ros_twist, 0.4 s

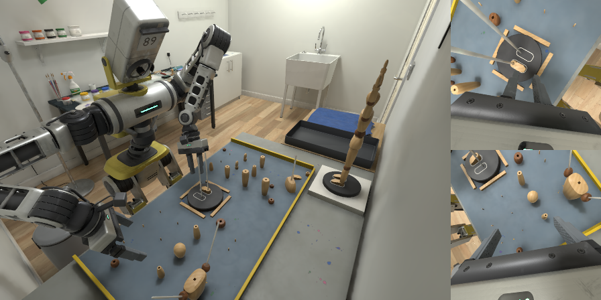R 383 -311 142, 17 47 -87, 94 -34 0, 110. L 298 25 103, 34 -27 -90, -92 -29 -26, 28. Base. Camera 785 -452 643, -49 67 -55, 81 58 -2

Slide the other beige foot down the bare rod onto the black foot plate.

right_twist: {linear: {x: 0.000, y: 0.000, z: 0.000}, angular: {x: 0.00, y: 0.00, z: 0.00}}
right_gripper: {position: 0.110}
left_twist: {linear: {x: 0.046, y: 0.073, z: 0.012}, angular: {x: 0.28, y: 0.08, z: -0.73}}
left_gripper: {position: 0.028}
cmd_vel: {linear: {x: 0.000, y: 0.000}, angular: {z: 0.000}}
